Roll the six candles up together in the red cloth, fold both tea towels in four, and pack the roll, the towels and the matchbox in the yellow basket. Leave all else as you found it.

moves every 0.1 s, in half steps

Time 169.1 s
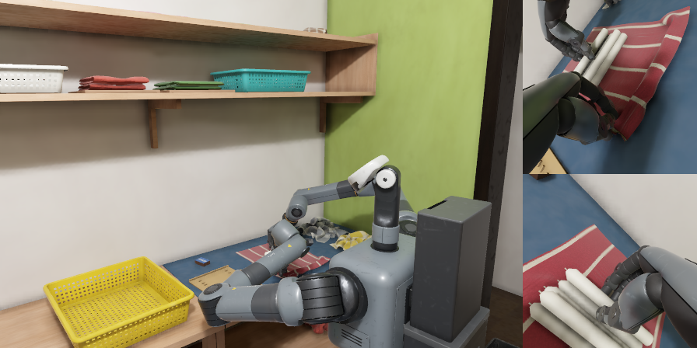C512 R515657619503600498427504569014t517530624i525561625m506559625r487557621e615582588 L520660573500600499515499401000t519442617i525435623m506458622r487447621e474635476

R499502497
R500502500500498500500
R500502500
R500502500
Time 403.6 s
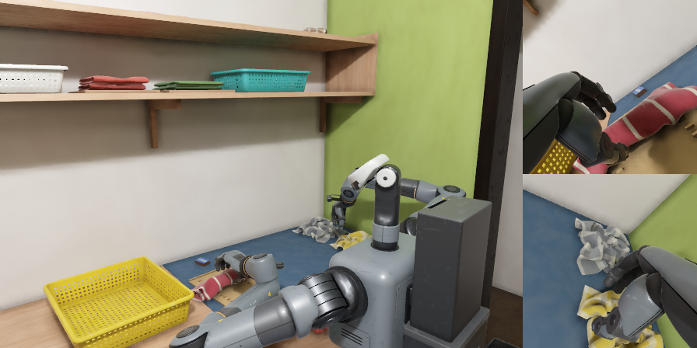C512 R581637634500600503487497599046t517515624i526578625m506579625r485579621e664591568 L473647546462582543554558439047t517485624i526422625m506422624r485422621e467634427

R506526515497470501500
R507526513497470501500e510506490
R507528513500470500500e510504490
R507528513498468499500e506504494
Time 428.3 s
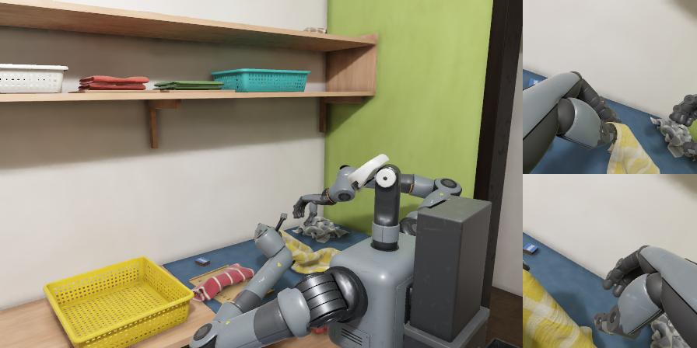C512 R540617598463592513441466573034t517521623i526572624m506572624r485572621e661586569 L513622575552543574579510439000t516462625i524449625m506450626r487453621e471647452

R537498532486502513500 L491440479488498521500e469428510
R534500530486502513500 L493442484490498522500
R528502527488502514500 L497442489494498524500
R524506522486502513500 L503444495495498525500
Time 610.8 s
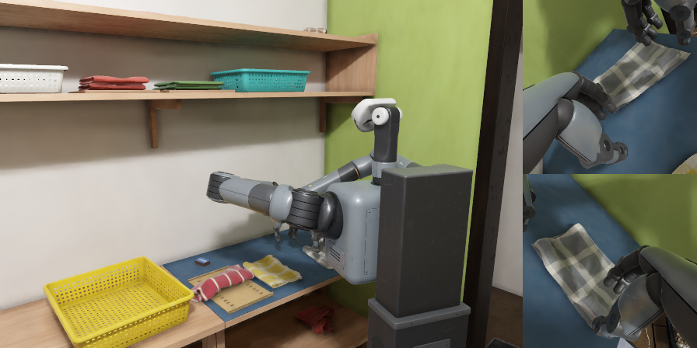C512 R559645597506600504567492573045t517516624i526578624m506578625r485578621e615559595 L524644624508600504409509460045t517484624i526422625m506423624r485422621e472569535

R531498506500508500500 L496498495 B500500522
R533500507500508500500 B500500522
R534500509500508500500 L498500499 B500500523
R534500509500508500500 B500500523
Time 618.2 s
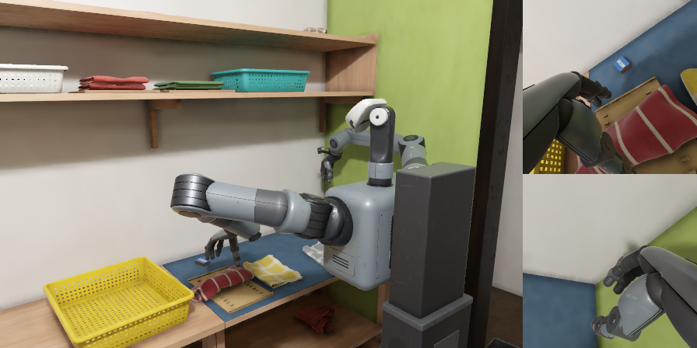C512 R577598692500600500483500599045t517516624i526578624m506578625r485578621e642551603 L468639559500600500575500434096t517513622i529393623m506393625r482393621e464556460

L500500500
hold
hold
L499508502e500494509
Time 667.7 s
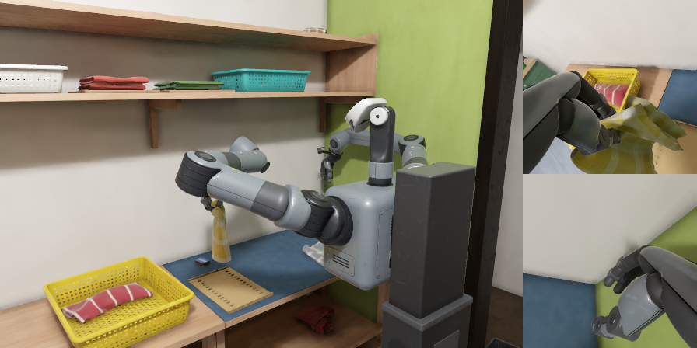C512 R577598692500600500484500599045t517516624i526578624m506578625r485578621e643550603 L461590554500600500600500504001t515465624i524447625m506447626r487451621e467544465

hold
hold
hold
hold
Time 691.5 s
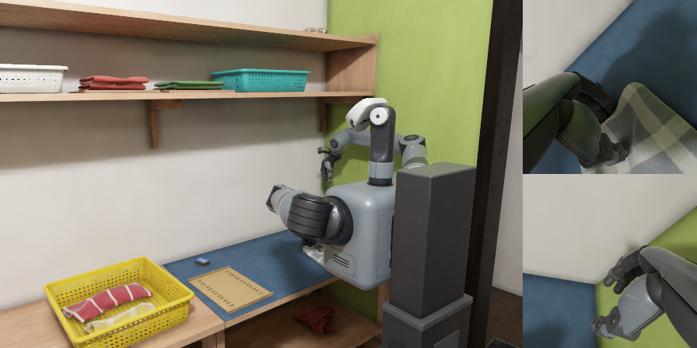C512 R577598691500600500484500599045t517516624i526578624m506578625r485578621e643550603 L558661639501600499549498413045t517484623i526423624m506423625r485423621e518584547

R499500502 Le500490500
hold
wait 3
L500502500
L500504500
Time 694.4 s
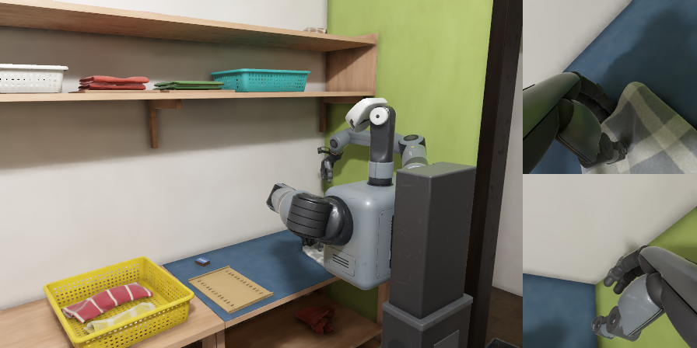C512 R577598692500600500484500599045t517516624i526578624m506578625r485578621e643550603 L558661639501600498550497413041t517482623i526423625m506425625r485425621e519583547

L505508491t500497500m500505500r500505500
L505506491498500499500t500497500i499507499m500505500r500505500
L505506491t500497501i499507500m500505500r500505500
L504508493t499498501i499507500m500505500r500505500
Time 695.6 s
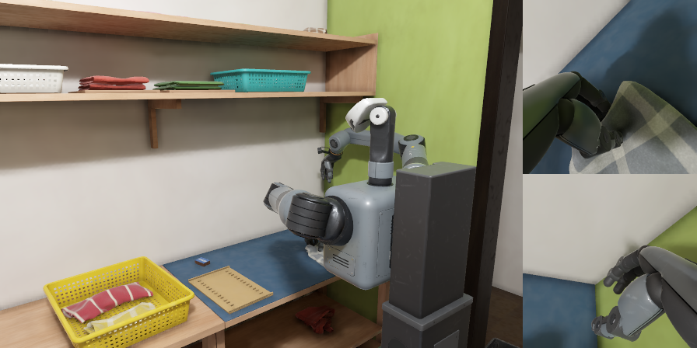C512 R577598692500600500484500599045t517516624i526578624m506578625r485578621e643550603 L560661636502600498549498413010t517467623i525440626m506442625r487446621e517582547

L504508493t500496500m500506499
Lt500495500m500502499r500505500
Lt500495500
Lt500494500i500501500
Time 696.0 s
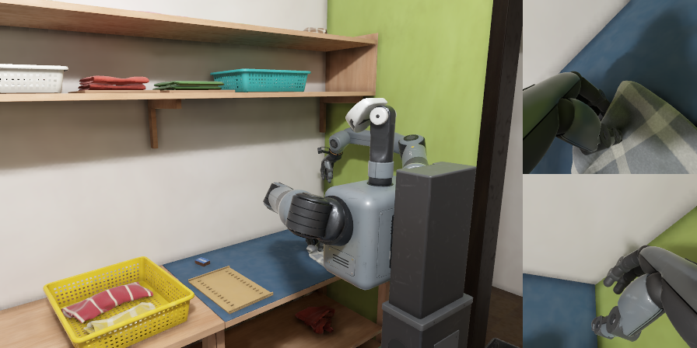C512 R577598692500600500484500599045t517516624i526578624m506578625r485578621e643550603 L560661635502600498549498413007t517465624i525440625m506443625r487450622e516582547

Lt500495499i500503500m500503499r500498499
Lt501487496i499508498m500507498r500499499
Lt502480492i499513496m500510497
Lt502479491i499514495m500510496r500501500
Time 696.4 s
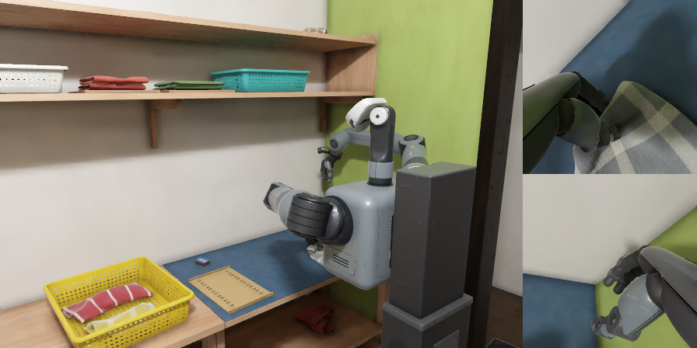C512 R577598692500600500484500599045t517516624i526578624m506578625r485578621e643550603 L560661635502600498549498413002t517460623i525441625m506443626r487449621e516582547

Li499514495
L500500500500500500500
L501500498
L503500495
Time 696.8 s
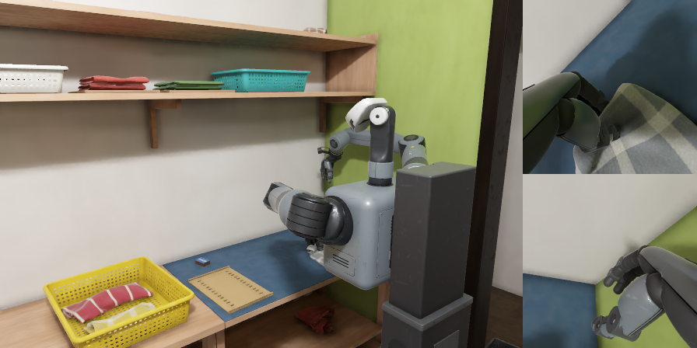C512 R577598692500600500484500599045t517516624i526578624m506578625r485578621e643550603 L560661635501600499549498413001t517460623i525441625m506443626r487449621e516582547

L504496493498500499500
L504488493
L503480495
L501478494
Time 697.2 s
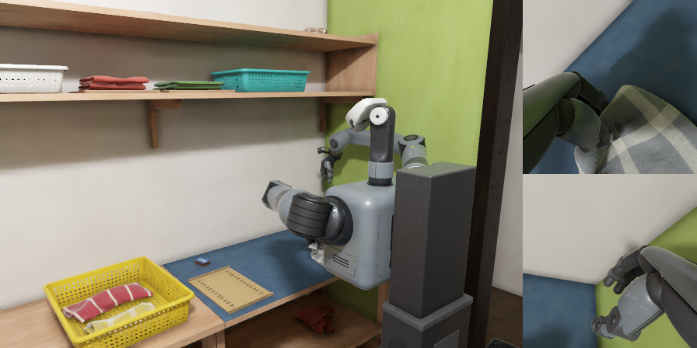C512 R577598692500600500484500599045t517516624i526578624m506578625r485578621e643550603 L561658634502600498549497413000t517460623i524442625m506444626r487449621e515580547

L501480494499500502500
L503480495
L503478495502500501500
L503478495
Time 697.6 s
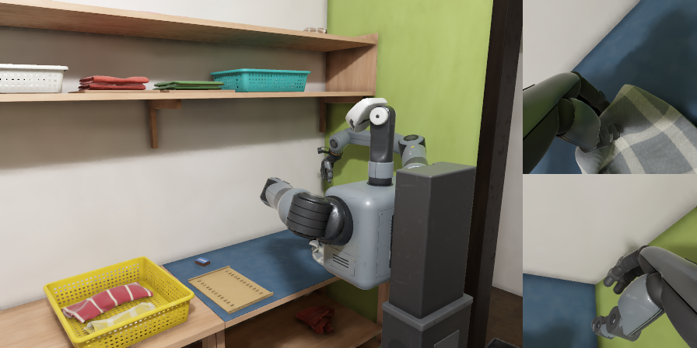C512 R577598692500600500484500599045t517516624i526578624m506578625r485578621e643550603 L561653633501600498549498413000t517460623i524442625m506444626r487449621e514578547

L504480493
L502480492
L502478492
L503478495e497480501
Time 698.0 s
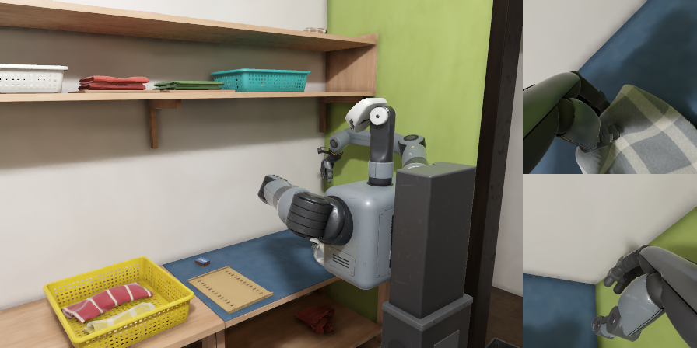C512 R577598692500600500484500599045t517516624i526578624m506578625r485578621e643550603 L562649631501600498549498413000t517460623i524442625m506444626r487449621e512575546

L504480493502500501500
L504480493
L503482495
L500488496
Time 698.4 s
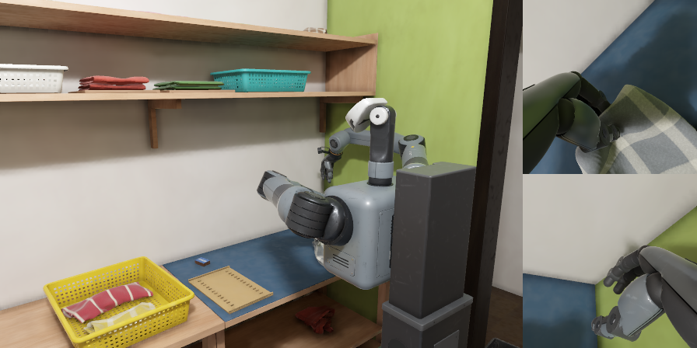C512 R577598692500600500484500599045t517516624i526578624m506578625r485578621e643550603 L562645630500600499549499413000t517460623i524442625m506444626r487449621e511572546

L500494496
L501496498
hold
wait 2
L500498500
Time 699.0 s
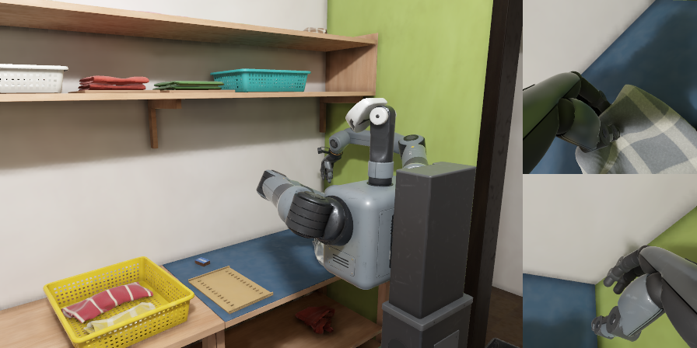C512 R577598692500600500484500599045t517516624i526578624m506578625r485578621e643550603 L563644630500600499549499413000t517460623i524442625m506444626r487449621e511571546

L501494498
L502488496500498500500
L503484495
L503478495
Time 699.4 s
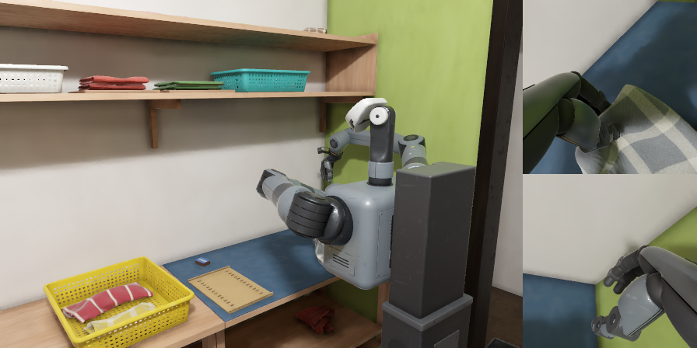C512 R577598692500600500484500599045t517516624i526578624m506578625r485578621e643550603 L563642629501600499550499413000t517460623i524442625m506444626r487449621e511570546

L503474495502498501500
L503470495
L504468493500498500500
L502466492
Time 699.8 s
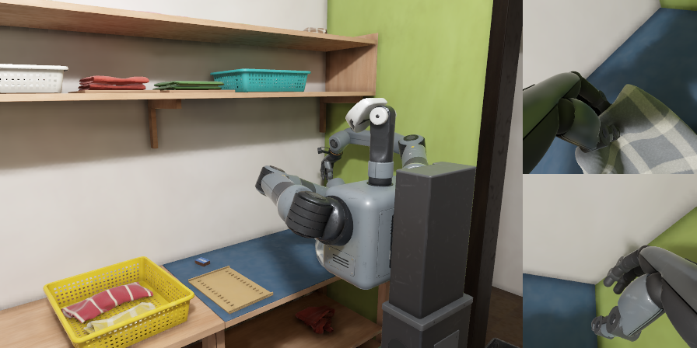C512 R577598692500600500484500599045t517516624i526578624m506578625r485578621e643550603 L564636628500600500551500414000t517460623i524442625m506444626r487449621e510567545

L500464491499498502500e497476496
L499460490e497474496
L500460488500498500500e492476493
L495462488500496500500e490478492
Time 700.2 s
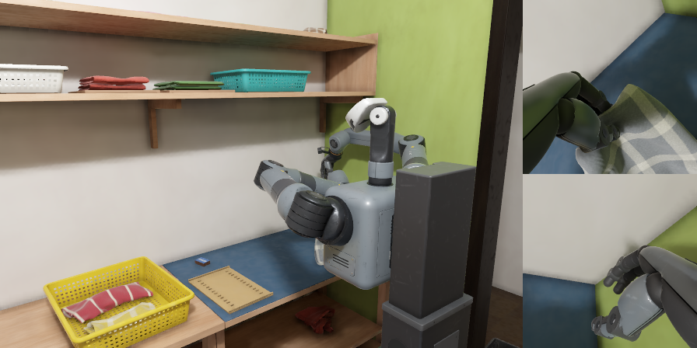C512 R577598692500600500484500599045t517516624i526578624m506578625r485578621e643550603 L564627626500600500552500415000t516460623i524442625m506444626r487449621e509562544

L491462488
L489464487500496500500
L487464486500496500500
L483464486500496500500
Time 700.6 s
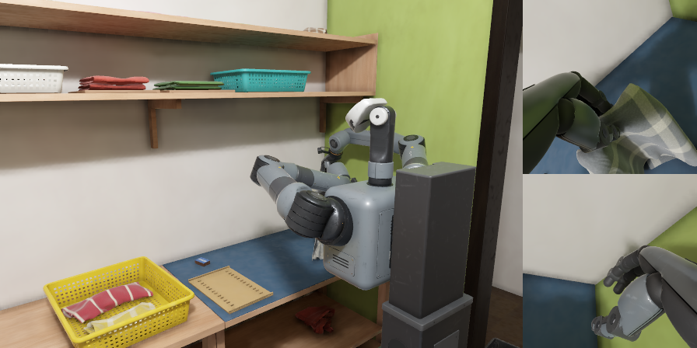C512 R577598692500600500484500599045t517516624i526578624m506578625r485578621e643550603 L562620624500600500554500416000t516460623i524442625m506444626r487449621e506558542

L481468485498494499500
L477468483498494499500
L473470483500494500500
L471472482500492500500
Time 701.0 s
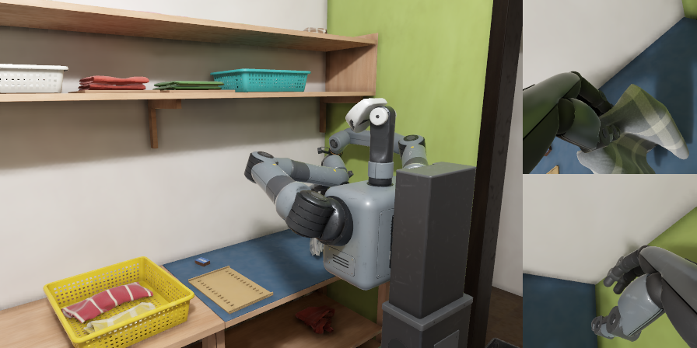C512 R577598692500600500484500599045t517516624i526578624m506578625r485578621e643550603 L556612620500600500558500419000t516460623i524442625m506444626r487449621e501555539

L469472481499492502500e480478482
L468472480499492502500
L466474479500492500500
L463476480500490500500
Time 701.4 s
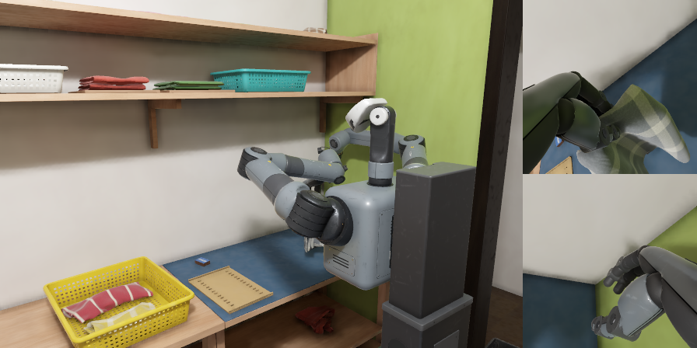C512 R577598692500600500484500599045t517516624i526578624m506578625r485578621e643550603 L549606615500600500563500422000t516460623i524442625m506444626r487449621e496551535

L460478478500490500500
L459478475498490499500
L459480475498488499500
L457480474499486502500e478482474
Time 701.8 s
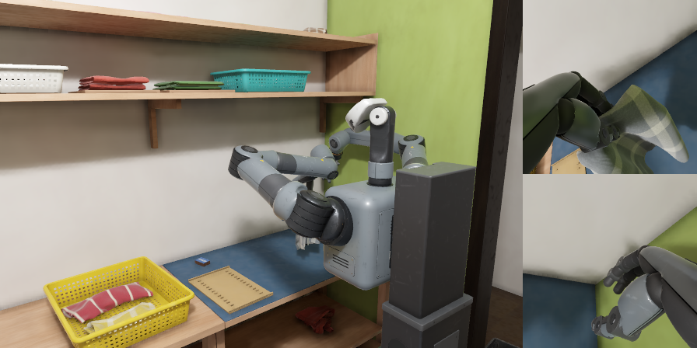C512 R577598692500600500484500599045t517516624i526578624m506578625r485578621e643550603 L540602610500600500569500428000t516460623i524442625m506444626r487449621e489549530

L455482473499486502500
L454482472500486500500
L451482473500486500500
L450484470500486500500
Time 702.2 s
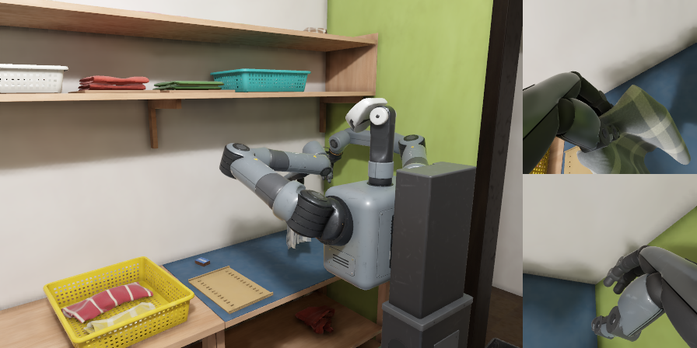C512 R577598692500600500484500599045t517516624i526578624m506578625r485578621e643550603 L530598604500600500577500436000t516459623i524442625m506444626r487449621e483547523

L451486469500484500500
L449486468499484502500
L448486467497484501500
L446486466498484499500e477490460
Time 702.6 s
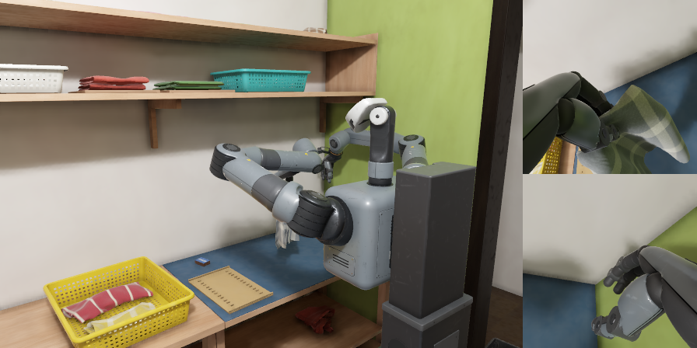C512 R577598692500600500484500599045t517516624i526578624m506578625r485578621e643550603 L519595597500600500584500445000t516460623i524442625m506444626r487449621e477546515

L446488466500482500500e477490458
L445488463499482502500e477492455
L444490460499484502500
L443490459500484500500
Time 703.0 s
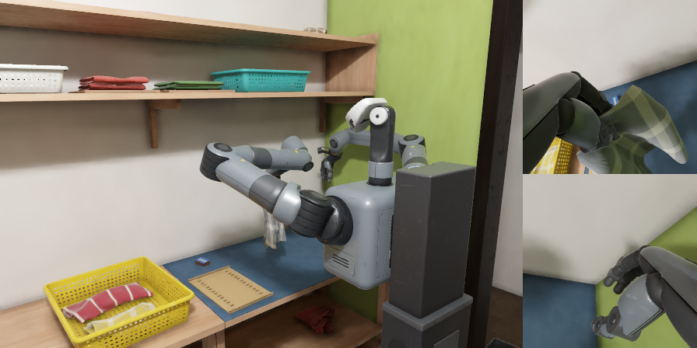C512 R577598692500600500484500599045t517516624i526578624m506578625r485578621e643550603 L506592589500600500590500456000t516460623i524442625m506444626r487449621e472544506

L441492458500484500500
L440492456500484500500
L441492454498484499500
L441494454497484501500
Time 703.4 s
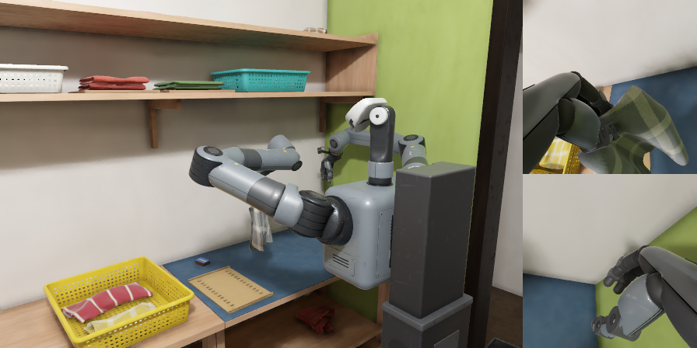C512 R577598692500600500484500599045t517516624i526578624m506578625r485578621e643550603 L495591581500600500594500466000t516460623i524442625m506444626r487449621e467545494

L441494454499484502500e490498444
L443494455500484500500e492498443
L443494455500486500500e494502444
L444496456499486502500e494506449
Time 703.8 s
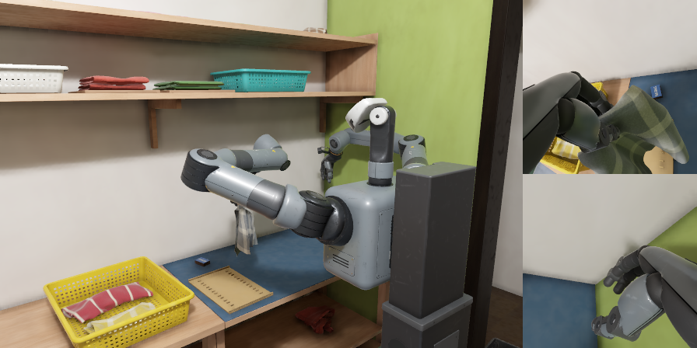C512 R577598692500600500484500599045t517516624i526578624m506578625r485578621e643550603 L480589570500600500598500479000t516460623i524442625m506444626r487449621e465545481

L448498458499484502500e497504455
L452498462500484500500
L456496464500486500500
L461496467500486500500
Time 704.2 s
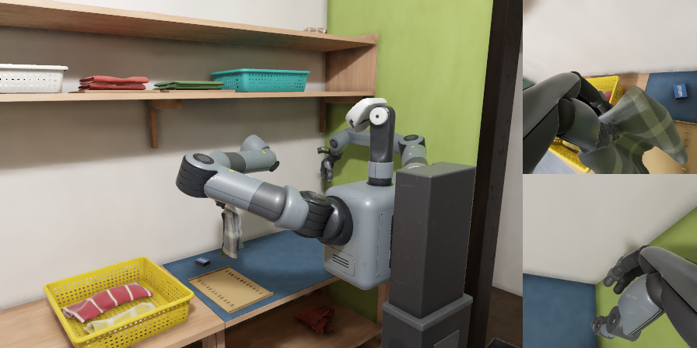C512 R577598692500600500484500599045t517516624i526578624m506578625r485578621e643550603 L470589562500600500599500489000t516460623i524442625m506444626r487449621e465547471

L466498470500486500500
L471498475499486502500
L477498480499486502500
L484500487500484500500
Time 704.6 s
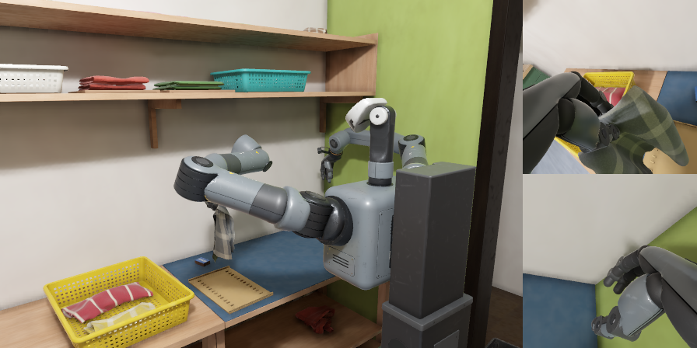C512 R577598692500600500484500599045t517516624i526578624m506578625r485578621e643550603 L462588555500600500600500501000t516460623i524442625m506444626r487449621e465547467

L490500492500486500500
hold
hold
L500500500500498500500
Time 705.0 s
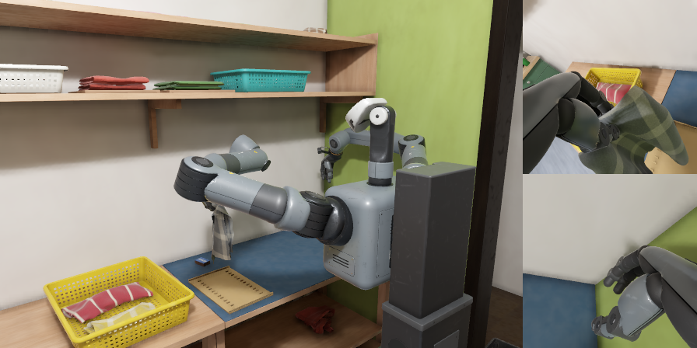C512 R577598692500600500484500599045t517516624i526578624m506578625r485578621e643550603 L461589554500600500600500507000t516460623i524442625m506444626r487449621e465547467

hold
hold
hold
hold
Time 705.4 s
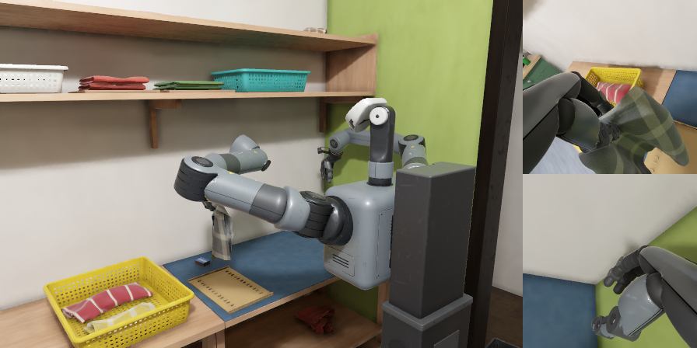C512 R577598692500600500484500599045t517516624i526578624m506578625r485578621e643550603 L461589554500600500600500508000t516460623i524442625m506444626r487449621e465547467

L501498498
hold
hold
L500500500
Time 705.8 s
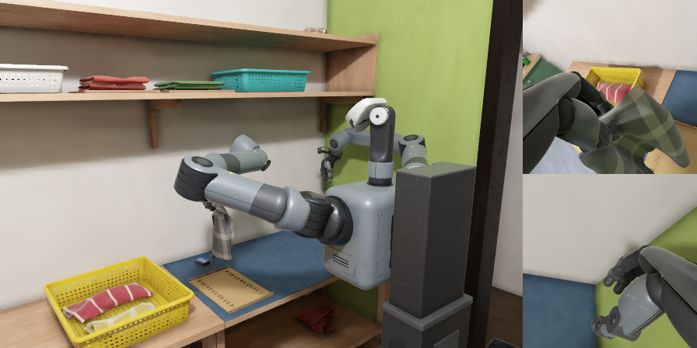C512 R577598692500600500484500599045t517516624i526578624m506578625r485578621e643550603 L461588554500600500600500508000t516460623i524442625m506444626r487449621e465547467

hold
hold
hold
hold
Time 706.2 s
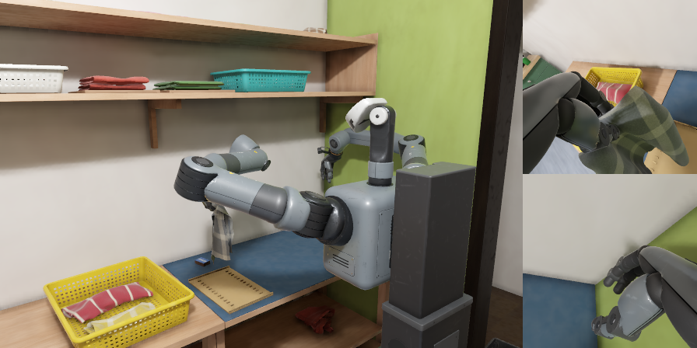C512 R577598692500600500484500599045t517516624i526578624m506578625r485578621e643550603 L461589554500600500600500508000t516460623i524442625m506444626r487449621e465547467

hold
hold
hold
hold
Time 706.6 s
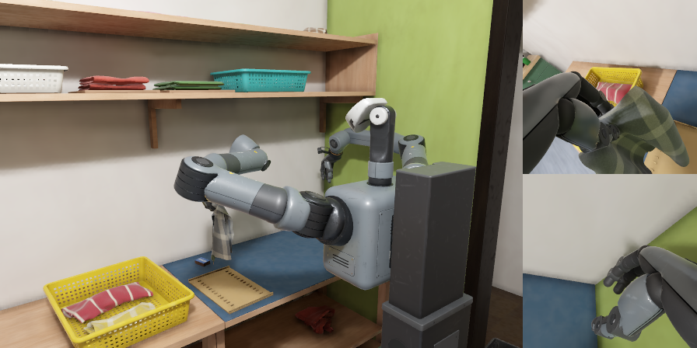C512 R577598692500600500484500599045t517516624i526578624m506578625r485578621e643550603 L461589554500600500600500508000t516460623i524442625m506444626r487449621e465547467

hold
hold
hold
hold
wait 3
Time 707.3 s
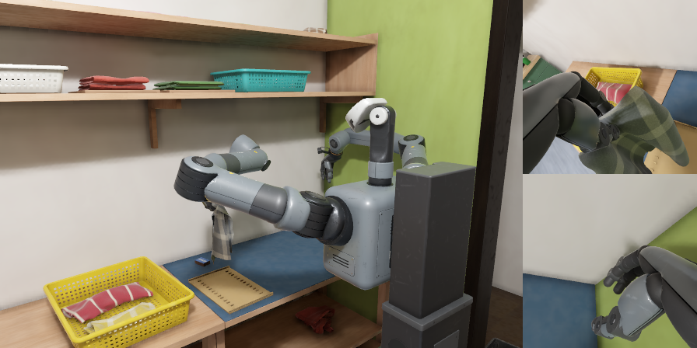C512 R577598692500600500484500599045t517516624i526578624m506578625r485578621e643550603 L461589554500600500600500508000t516460623i524442625m506444626r487449621e465547467

L497498496500494500500
L494498494500488500500
L489498492500484500500
L483500486500484500500
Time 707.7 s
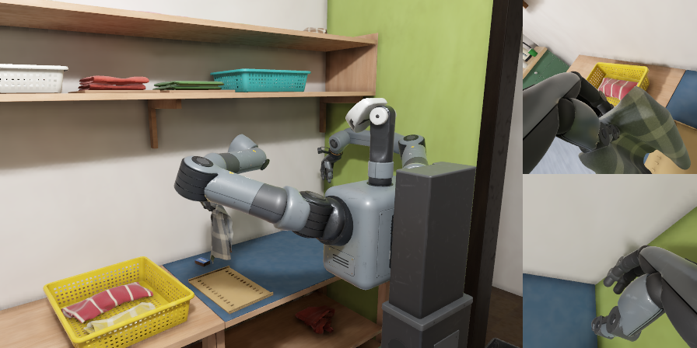C512 R577598692500600500484500599045t517516624i526578624m506578625r485578621e643550603 L460588553500600500599500516000t516460623i524442625m506444626r487449621e465547468

L478498479500484500500
L473498474500484500500
L470498472500484500500
L466498470500484500500
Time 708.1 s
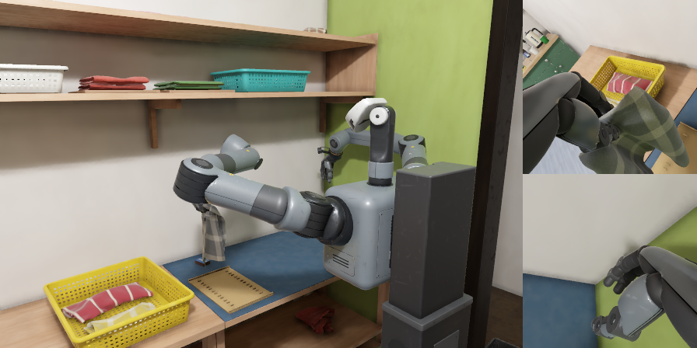C512 R577598692500600500484500599045t517516624i526578624m506578625r485578621e643550603 L454588548500600500596500527000t516460623i524442625m506444626r487449621e465548464

L463496468500484500500
L462496465499486502500
L460496464499486502500
L458496461500484500500
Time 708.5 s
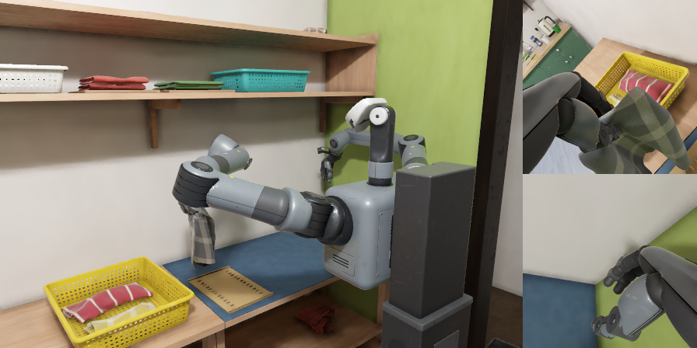C512 R577598692500600500484500599045t517516624i526578624m506578625r485578621e643550603 L444587540500600500592500540000t516460623i524442625m506444626r487449621e466549459

L458496461500486500500
L457496462500486500500
L457496462500486500500
L459496462499488502500
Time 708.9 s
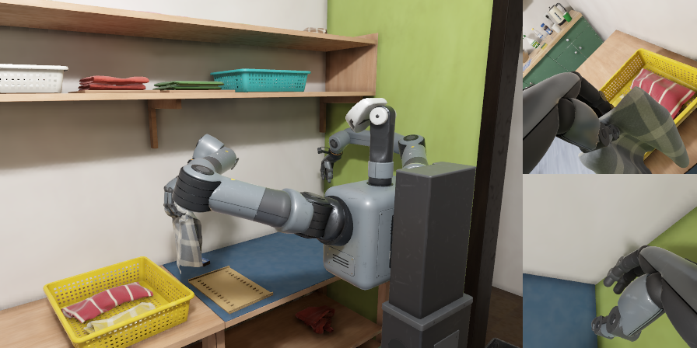C512 R577598692500600500484500599045t517516624i526578624m506578625r485578621e643550603 L435586531500600500587500549000t515460623i524442625m506444626r487449621e467550454

L461496463499488502500
L462494465500488500500
L464496466500490500500
L465498469500492500500
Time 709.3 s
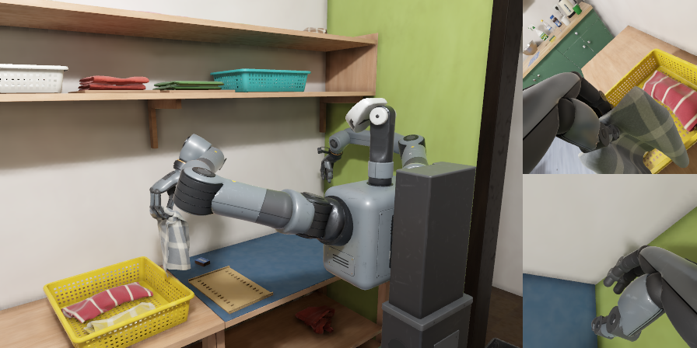C512 R577598692500600500484500599045t517516624i526578624m506578625r485578621e643550603 L426586523500600500583500556000t515460623i524443625m506444626r487449621e469551450

L466498470500492500500
L470496472499492502500
L473498474499492502500
L475500475500492500500
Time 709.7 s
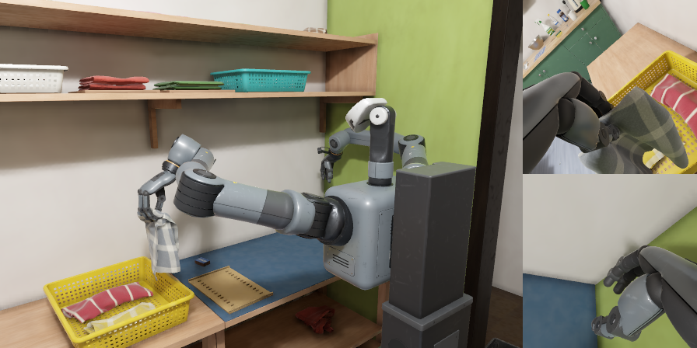C512 R577598692500600500484500599045t517516624i526578624m506578625r485578621e643550603 L420585517500600500579500561000t515460623i524443625m506444626r487449621e470551447

L476502478500494500500
L478502479500494500500
L479504479
L482506483500496500500
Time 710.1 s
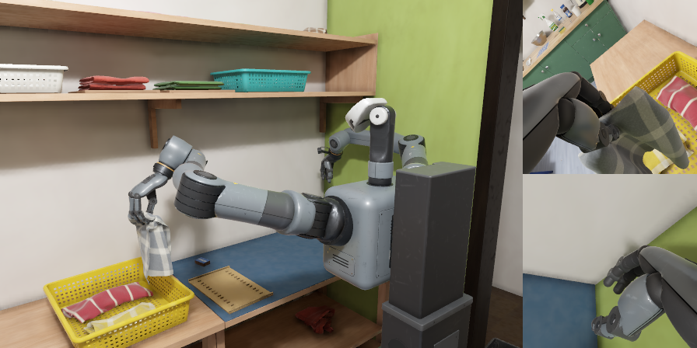C512 R577598692500600500484500599045t517516624i526578624m506578625r485578621e643550603 L415586513500600500577500564000t515460623i524443625m506444626r487449621e470551446

L485508485500496500500
L487510486500496500500
L490512490
L492514493500498500500
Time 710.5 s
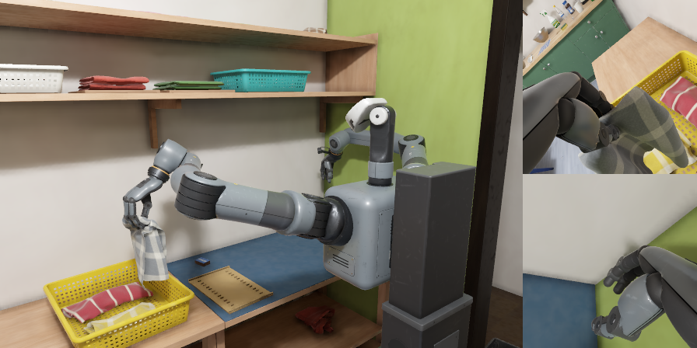C512 R577598692500600500484500599045t517516624i526578624m506578625r485578621e643550603 L412589510500600500575500566000t515460623i524443625m506444626r487449621e471552445

L494516494
L496518495500498500500
L499522497
L500524500
